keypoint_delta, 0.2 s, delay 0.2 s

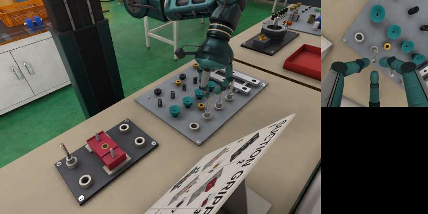R 128 374 500, 0 100 0, 56 0 83, 24, tips 0 -20 152, 18 10 152, -18 10 153. Base. Camera 1350, -4 66 75, 100 6 0

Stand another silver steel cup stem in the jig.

R500511499498500495503500503t500500500i500500500m500500500 B500500500
